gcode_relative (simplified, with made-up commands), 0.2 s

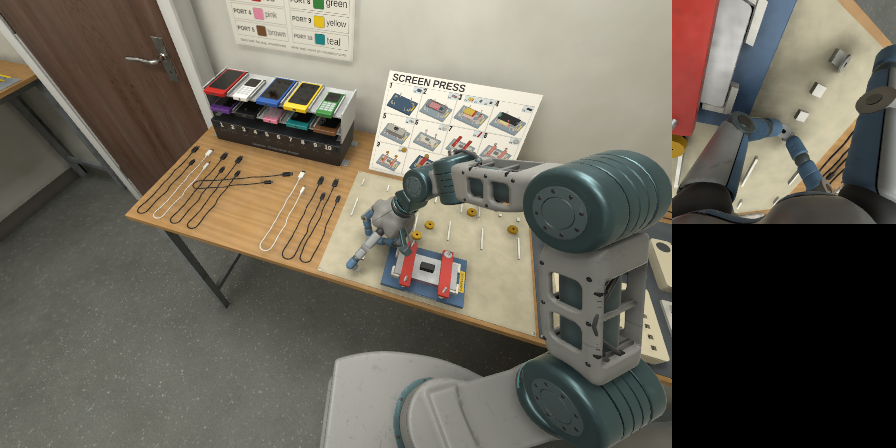R 483 129 22, 12 30 -95, 48 82 32, 14, tips 0 -16 157, 124 0 138, 0 17 158, -124 0 138. Base. Camera 13 173 690, 59 8 -80, 13 -99 0

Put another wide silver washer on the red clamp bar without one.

G91 G1 X0.0 Y0.0 Z0.0 A0.0 B0.0 C0.0 S13.0
M100 (thumb) 0.0 1.9 -0.2
M100 (middle) 0.0 -3.0 0.0
